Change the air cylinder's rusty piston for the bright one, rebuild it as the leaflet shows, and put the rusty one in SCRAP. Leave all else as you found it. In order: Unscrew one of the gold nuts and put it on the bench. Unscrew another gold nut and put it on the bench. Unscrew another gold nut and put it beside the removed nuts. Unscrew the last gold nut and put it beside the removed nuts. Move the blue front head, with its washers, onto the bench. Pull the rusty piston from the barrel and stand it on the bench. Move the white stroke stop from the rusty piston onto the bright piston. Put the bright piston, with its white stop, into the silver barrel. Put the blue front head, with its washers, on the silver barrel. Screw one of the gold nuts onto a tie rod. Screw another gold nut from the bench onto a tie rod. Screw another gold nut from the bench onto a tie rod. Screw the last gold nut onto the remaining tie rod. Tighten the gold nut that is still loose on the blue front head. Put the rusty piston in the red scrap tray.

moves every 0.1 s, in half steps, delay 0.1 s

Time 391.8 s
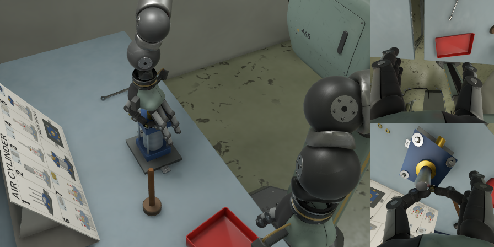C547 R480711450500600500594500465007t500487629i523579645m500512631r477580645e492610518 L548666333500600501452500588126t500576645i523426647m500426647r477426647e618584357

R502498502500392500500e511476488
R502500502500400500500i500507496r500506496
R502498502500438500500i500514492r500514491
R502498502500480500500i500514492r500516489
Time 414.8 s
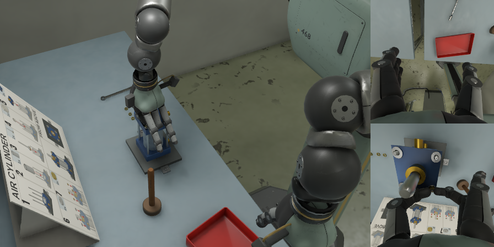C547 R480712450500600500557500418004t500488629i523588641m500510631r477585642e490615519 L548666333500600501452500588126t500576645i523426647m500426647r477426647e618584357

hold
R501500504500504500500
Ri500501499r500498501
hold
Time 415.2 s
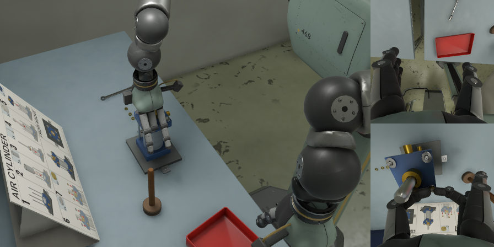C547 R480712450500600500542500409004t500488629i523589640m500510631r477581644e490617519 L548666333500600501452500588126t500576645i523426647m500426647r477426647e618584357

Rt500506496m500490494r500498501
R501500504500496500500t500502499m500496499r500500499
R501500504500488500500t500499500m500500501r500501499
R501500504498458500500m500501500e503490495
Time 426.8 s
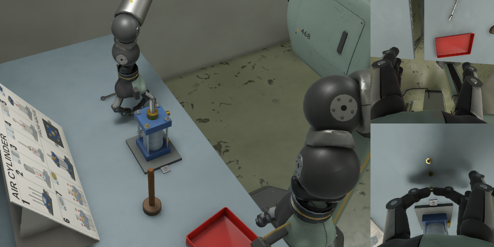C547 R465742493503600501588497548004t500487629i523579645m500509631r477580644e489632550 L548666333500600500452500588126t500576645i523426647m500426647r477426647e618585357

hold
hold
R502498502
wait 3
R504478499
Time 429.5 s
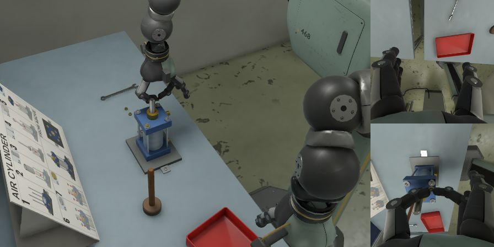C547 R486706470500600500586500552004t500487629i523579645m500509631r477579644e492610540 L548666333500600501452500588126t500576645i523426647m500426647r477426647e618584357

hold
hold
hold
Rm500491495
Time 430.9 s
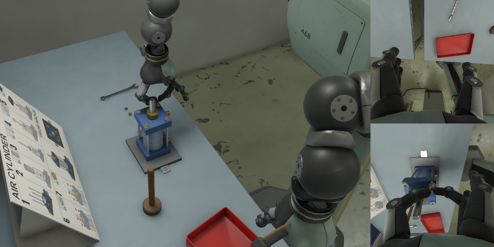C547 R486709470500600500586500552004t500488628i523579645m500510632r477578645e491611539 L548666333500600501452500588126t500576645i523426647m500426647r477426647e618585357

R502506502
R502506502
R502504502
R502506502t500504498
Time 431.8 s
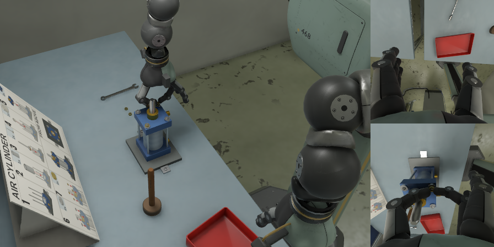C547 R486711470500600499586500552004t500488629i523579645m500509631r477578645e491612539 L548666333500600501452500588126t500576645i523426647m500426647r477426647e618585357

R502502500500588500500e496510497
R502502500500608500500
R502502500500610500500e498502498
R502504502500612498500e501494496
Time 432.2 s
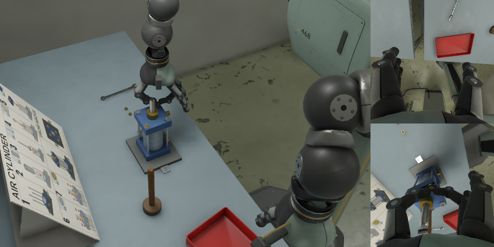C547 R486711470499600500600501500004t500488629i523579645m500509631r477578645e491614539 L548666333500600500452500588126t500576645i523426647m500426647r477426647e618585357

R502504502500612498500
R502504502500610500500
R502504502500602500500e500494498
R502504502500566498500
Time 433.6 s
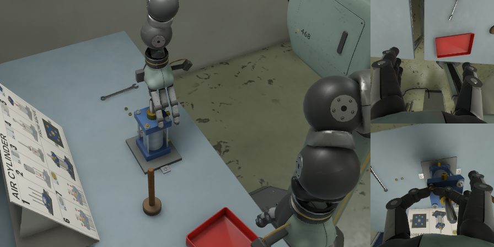C547 R486711470500600500543500410004t500487629i523579645m500509631r477578645e491613539 L548666333500600501452500588126t500576645i523426647m500426647r477426647e618585357

R501502504500452500500t500499500m500500501
R501504504500412500500m500501500
R501504504500394500500t500498500e504486493
R502502502500392500500m500501500
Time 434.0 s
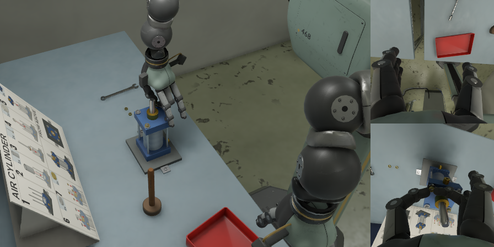C547 R486711470500600500578500437005t500487629i523579645m500510631r477578645e491612538 L548666333500600501452500588126t500576645i523426647m500426647r477426647e618585357

R502500502500390502500m500501500
R501500504498390502500e506484493
R501498504500390500500
R500498502500400500500
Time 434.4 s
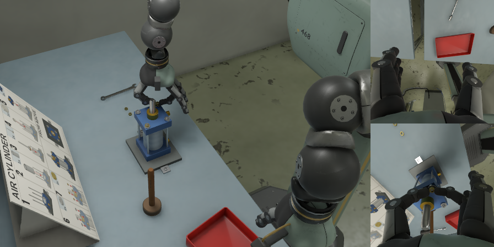C547 R486711470500600500599500517008t500486629i523579645m500511631r477578645e492608537 L548666333500600501452500588126t500576645i523426647m500426647r477426647e618585357

R500498500500440500500t500501500
R502498500500480500500
hold
R502500502498500500500m500499500
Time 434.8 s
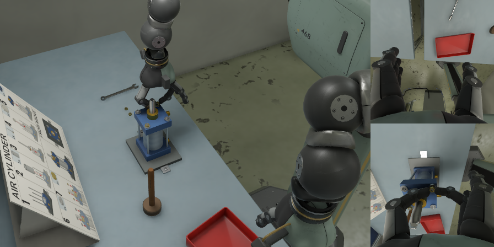C547 R486711470500600500586500552008t500486629i523579645m500512631r477578645e493606536 L548666333500600501452500588126t500576645i523426647m500426647r477426647e618585357

hold
hold
Rt500502500i500524484r500525484
Rt500505500
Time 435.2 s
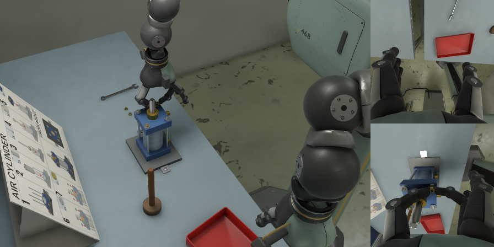C547 R486711470500600499586500552007t500486629i523580645m500512631r477579645e493607537 L548666333500600500452500588126t500576645i523426647m500426647r477426647e618585357

hold
Rt500501499i500506495m500496498r500506495
R502500502500508500500t500501498i500499500m500493496r500499501
R502500502500546500500i500497503r500497503e499504496
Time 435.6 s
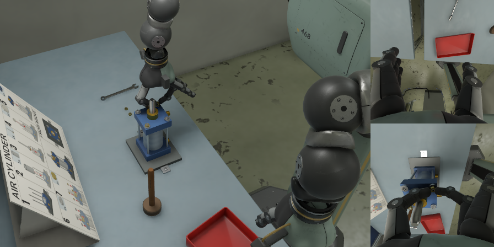C547 R486711470500600499586500551006t500488629i523602630m500512631r477602630e493606537 L548666333500600501452500588126t500576645i523426647m500426647r477426647e618585357

R502498502500588500500t500502498i500496503r500496503
R502498502500606500500i500494505
R500500502500608500500t500503499i500495504r500497502e494516501
R500500502500610500500t500504498i500495504m500494497r500494504
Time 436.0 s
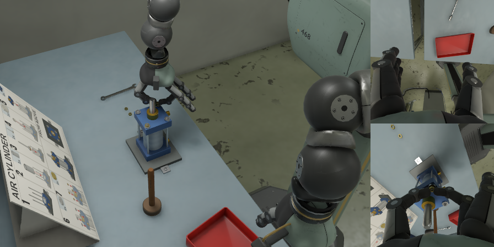C547 R486711470500600499599500488004t500488628i523596634m500510630r477597634e492609538 L548666333500600501452500588126t500576645i523426647m500426647r477426647e618585357

R502500502500608500500i500496503m500493497r500493505
R502500502500610498500e494518499
R502500502500602498500t500505497i500497502m500492496r500494504
R502500502500564500500t500506497i500497502m500491496r500494504
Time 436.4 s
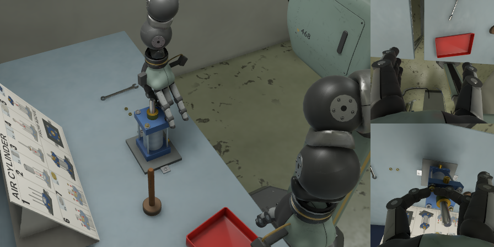C547 R486711470500600500559500419004t500488629i523592638m500510630r477591638e491612539 L548666333500600501452500588126t500576645i523426647m500426647r477426647e618585357

R502500502500522500500i500496502m500490495r500494504
Rt500507496i500496502m500489494r500495503
Ri500495503m500488494r500496502
Rt500506497m500491496r500498501
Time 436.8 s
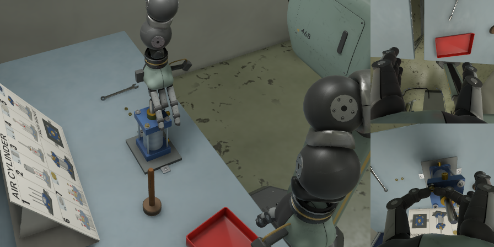C547 R486711470500600500542500409004t500488629i523587640m500510630r477584642e491613539 L548666333500600501452500588126t500576645i523426647m500426647r477426647e618585357

R504500503500498500500t500502499i500501500m500497499r500501499
R504500503500488500500t500499500i500503498m500501500r500503499
R502500502500450500500r500502499e501492494
R502500502500412502500t500499500i500501499
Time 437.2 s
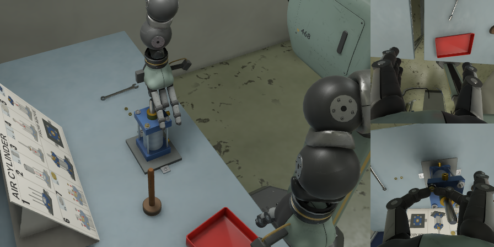C547 R486711470500600500550500413005t500488629i523587641m500510630r477585642e491613539 L548666333500600501452500588126t500576645i523426647m500426647r477426647e618585357

R502500502500394502500t500499500m500501500e504486493
R502500502500390500500
R502498502500392500500e506482491
R502500502500392500500
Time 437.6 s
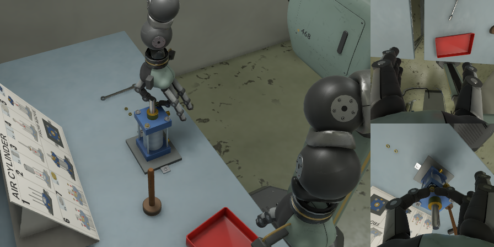C547 R486711470500600500597500475007t500487629i523588640m500512630r477585642e491610538 L548666333500600501452500588126t500576645i523426647m500426647r477426647e618585357

R502498502500392500500
R502498502500398500500e504484491
R502498502500438500500
R502498502498478500500
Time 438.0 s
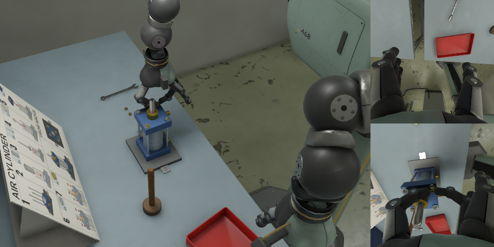C547 R486711470500600500587500549007t500487629i523588640m500512630r477585642e493606536 L548666333500600500452500588126t500576645i523426647m500426647r477426647e618585357

R502500502
hold
Rt500502500i500515489r500518487
Rt500505500
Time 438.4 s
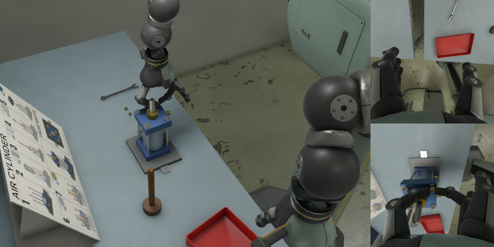C547 R486711470500600500585500552007t500487629i523589640m500512630r477585642e493606537 L548666333500600501452500588126t500576645i523426647m500426647r477426647e618584357

hold
Rt500500499m500498499
Rt500502498i500499501m500494497r500499501
Ri500497503r500496503
R502500502500506500500i500496503
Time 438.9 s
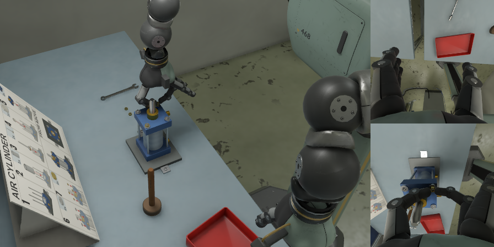C547 R486711470500600500585500552006t500488629i523602630m500512630r477602630e493606537 L548666333500600501452500588126t500576645i523426647m500426647r477426647e618584357

R502500502500538500500i500496503r500496503
R502500502500570500500t500504498i500496503m500493497r500494505
R502500502500586500500i500494505r500494505e496512499
R502500502500588500500t500505497i500494505m500492496r500493505
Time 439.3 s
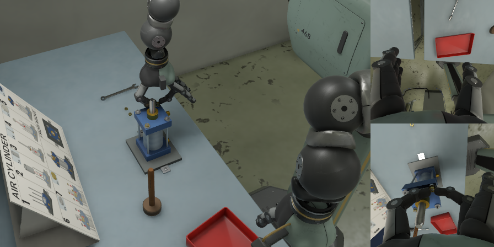C547 R486711470500600500596500527005t500488629i523597634m500511630r477597634e492608537 L548666333500600501452500588126t500576645i523426647m500426647r477426647e618584357

R502500502500586500500i500494504m500491496r500497502
R502500502500588500500t500506496i500499501m500490495r500497502
R502500502500588500500i500499500r500496502e496510499
R502500502500588500500t500507496i500497502m500489494r500495503
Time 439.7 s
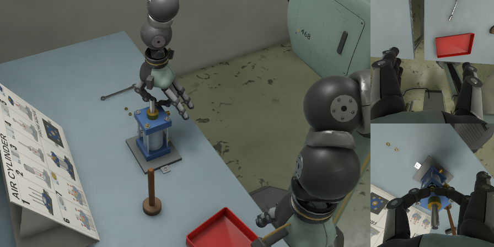C547 R486711470500600500592500461005t500488629i523591639m500511630r477591639e491611538 L548666333500600501452500588126t500576645i523426647m500426647r477426647e618585357

R502500502500586500500t500508495m500488493r500495503
R502500502500580500500i500494503r500494503
R502500502500550500500
hold
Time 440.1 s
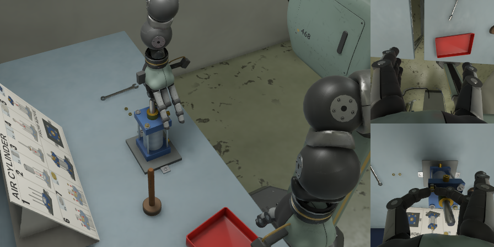C547 R486711470500600500549500413005t500488629i523587641m500511630r477584642e491613539 L548666333500600501452500588126t500576645i523426647m500426647r477426647e618585357

Ri500495503r500496502
Ri500494503r500496502
Rt500506496i500496502m500491495r500498501
Rt500502499i500501499m500497499r500501499
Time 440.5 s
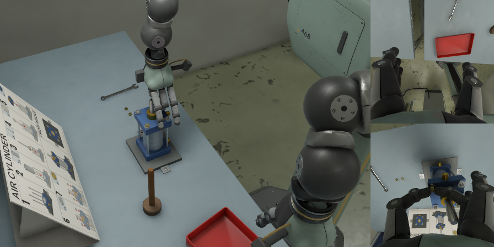C547 R486711470500600500543500410005t500488629i523581644m500511630r477579644e491614539 L548666333500600501452500588126t500576645i523426647m500426647r477426647e618585357

R502500502500490500500t500499500i500504498m500501500r500503499
R502500502500458500500i500504498e501492494
R502500502500424500500
R502498502500410500500e504484493
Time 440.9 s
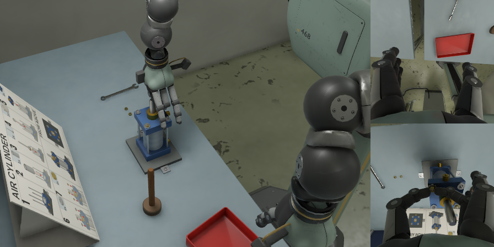C547 R486711470500600500555500417006t500488629i523583643m500512630r477582644e491613539 L548666333500600501452500588126t500576645i523426647m500426647r477426647e618584357

R502498500498406500500
R502498500500406500500i500503498r500502498
R502498502500406502500i500510494r500510494e506482491
R502498502500406502500r500510494
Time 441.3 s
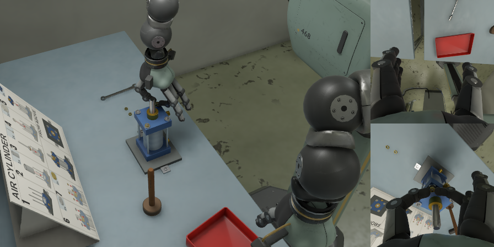C547 R486711470500600500596500472007t500487629i523584642m500512630r477582644e491610538 L548666333500600501452500588126t500576645i523426647m500426647r477426647e618584357

R502498502500412500500
R502500502500446500500i500504497r500504497
R502500502500482500500i500506496r500507495
Ri500507495r500508494
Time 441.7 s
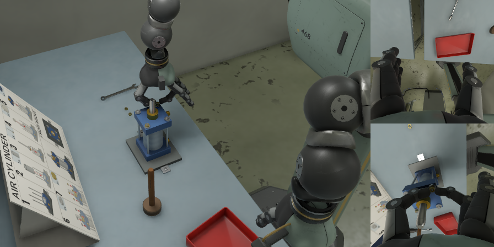C547 R486711470500600500595500530007t500487629i523593636m500512630r477592638e493607537 L548666333500600501452500588126t500576645i523426647m500426647r477426647e618585357

Rt500499500i500506495r500508494
Rt500501500i500504496m500499500r500506495
R502498502t500505500m500495500
hold
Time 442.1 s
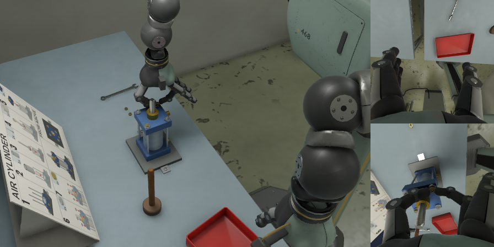C547 R486711470500600500595500532007t500487629i523599632m500512630r477601630e493607537 L548666333500600501452500588126t500576645i523426647m500426647r477426647e618585357

Rt500499500m500499500
Rt500502498i500503497m500495497r500499501
Ri500501499m500495496r500497502
R502500502500508500500t500503498m500494497r500496503
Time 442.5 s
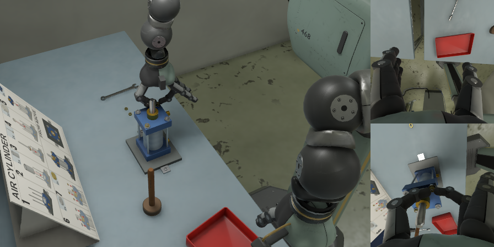C547 R486711470500600500595500532004t500488629i523598633m500510631r477602630e493607537 L548666333500600501452500588126t500576645i523426647m500426647r477426647e618585357

R502500502500540500500i500501500r500497503
R502500502500576500500t500504498i500501499r500494505e496512501
R502500502500592500500i500499500m500494497r500494505
R502500502500594500500i500497502m500493496
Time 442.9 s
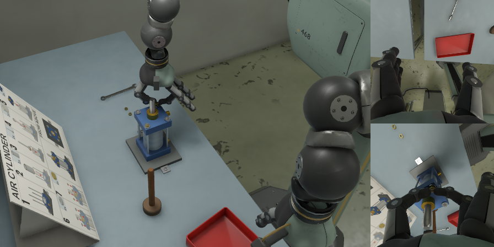C547 R486711470500600500600500493004t500488629i523597634m500510630r477596635e492608537 L548666333500600501452500588126t500576645i523426647m500426647r477426647e618585357

R502500502498594500500t500505497i500494504m500492496e496514501
R502500502498594500500t500506497i500493504m500491495r500498501
R502498502500596500500i500493504r500498501
R502498502500590500500t500507496i500494504m500490494r500497502
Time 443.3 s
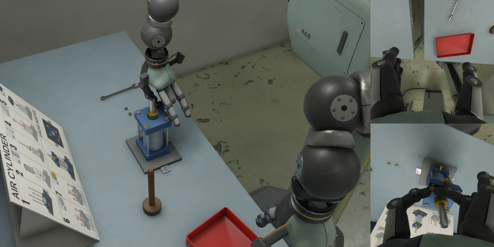C547 R486711470500600500570500429004t500488629i523590638m500510630r477592638e491611539 L548666333500600501452500588126t500576645i523426647m500426647r477426647e618585357

R502500502500556500500i500495503m500489494r500495503
R502500502500518500500t500508495i500495503m500488493r500494504
Ri500493504r500495503
Ri500494503r500495503
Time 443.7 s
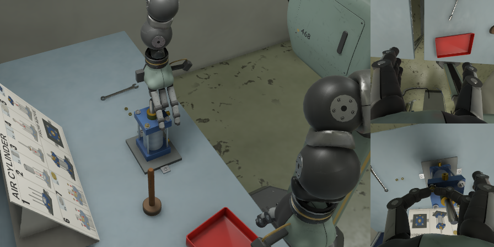C547 R486711470500600500542500409004t500489629i523584642m500510630r477587641e491614539 L548666333500600501452500588126t500576645i523426647m500426647r477426647e618585357

Rt500506497i500497502m500490495r500498501
R502498502500498500500t500502499i500502499m500497499r500501500
R502498502500488500500t500499500i500504498m500501500r500503498e501494494
R502500502500452500500r500502499
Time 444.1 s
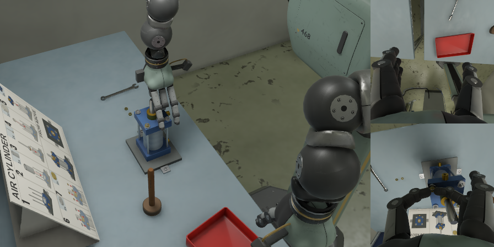C547 R486711470500600500544500410004t500489629i523581644m500510631r477586642e491614539 L548666333500600501452500588126t500576645i523426647m500426647r477426647e618585357

R502500502498412500500t500498500r500502498
R502500502498394500500m500501500r500503498e504486491
R502498502500392502500r500502498
R502498502500392502500r500504497
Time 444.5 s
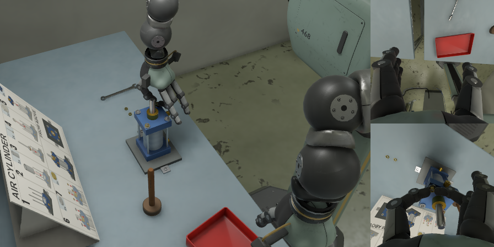C547 R486711470500600500590500455007t500487629i523583642m500512631r477584643e491611539 L548666333500600500452500588126t500576645i523426647m500426647r477426647e618585357

R502500500500390500500i500504498r500506496e504484489
R502498502500390500500i500511493r500511492
R502498502500398502500i500513491r500511492
R502500502500438500500i500512492
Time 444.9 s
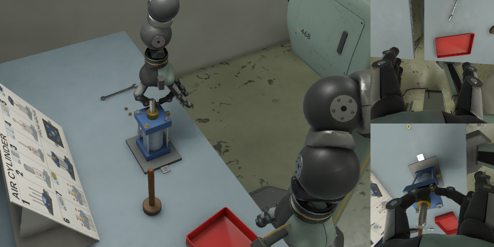C547 R486711470500600500594500535007t500487629i523590639m500512631r477587641e492607537 L548666333500600501452500588126t500576645i523426647m500426647r477426647e618585357

R502498502500478500500i500509493r500514489
hold
hold
Rt500502500i500504496m500498500r500507494
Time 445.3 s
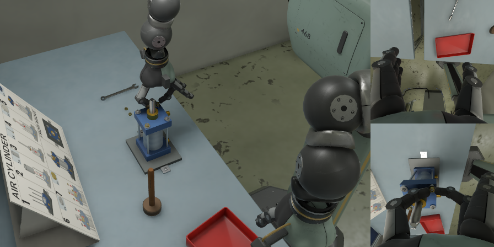C547 R486711470500600500585500552007t500487629i523598633m500512631r477597634e493607537 L548666333500600501452500588126t500576645i523426647m500426647r477426647e618585357

Rt500505500m500495500
hold
Rt500501499i500505496m500498499
Rt500503497i500503498m500493495r500499500
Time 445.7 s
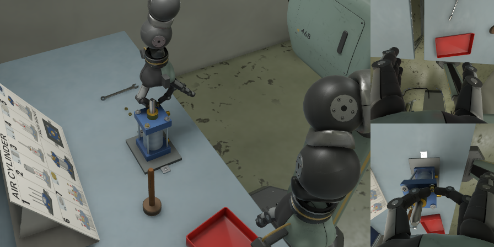C547 R486711470500600500585500552005t500488630i523598633m500511632r477601630e493606537 L548666333500600501452500588126t500576645i523426647m500426647r477426647e618584357

Rt500506495i500499501m500489492r500496504
R502500500500506500500t500507495i500494505m500488492r500493506e501496494
R502500500500546500500t500508495i500493505m500487492r500493505e499502496
R502500500500588500500i500493505r500494505
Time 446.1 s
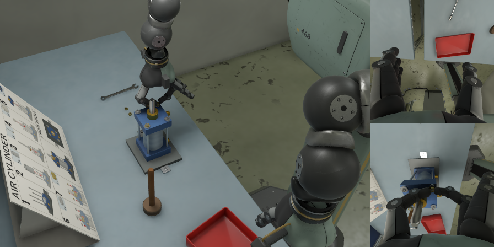C547 R486711470500600500589500546005t500488629i523597635m500511631r477596635e493606537 L548666333500600501452500588126t500576645i523426647m500426647r477426647e618585357

R502500500500606500500i500494504r500495504
R502500502500610500500i500493504r500494504e493518503
R502500502500610500500i500493504r500497502
R500500502500610500500i500494504
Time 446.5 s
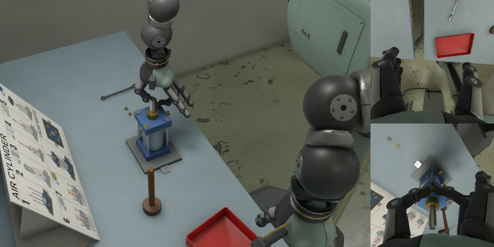C547 R486711470500600500595500468005t500488629i523588640m500511631r477588641e492609538 L548666333500600500452500588126t500576645i523426647m500426647r477426647e618585357

R500500502498608500500i500494503e495516503
R500500502498604500500
R500500502500564500500
R500500502500522500500i500497501
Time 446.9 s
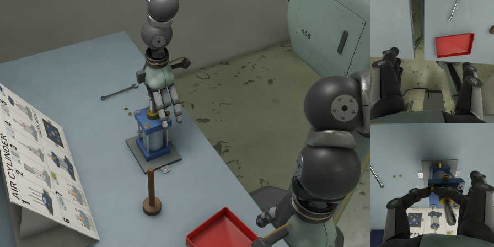C547 R486711470500600500547500411005t500488629i523581644m500511631r477586642e491613539 L548666333500600501452500588126t500576645i523426647m500426647r477426647e618584357

R500500502500504500500
hold
Rt500506497m500490495r500502499
R500500502500496500500t500502499m500496499r500501500
R500500502500488500500t500499500i500501500m500501500
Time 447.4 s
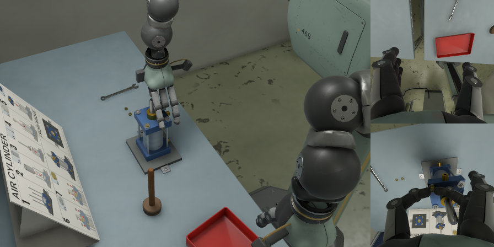C547 R486711470500600500543500410005t500488629i523579645m500511631r477586642e491613539 L548666333500600501452500588126t500576645i523426647m500426647r477426647e618584357

R500500502500458500500r500499500
R502500502500424500500t500499500e504488493
R502500502500408500500t500499500m500501500
R502498500500404500500i500501499r500504497
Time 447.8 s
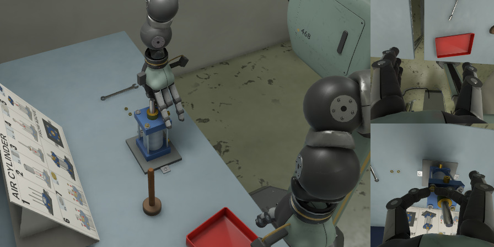C547 R486711470500600500569500428007t500487629i523580644m500512631r477583644e491612538 L548666333500600501452500588126t500576645i523426647m500426647r477426647e618585357

R502498502500404500500e504484493
R502498502498406500500
R504498503498406500500
R502498502500412502500i500503499r500507496e504486491
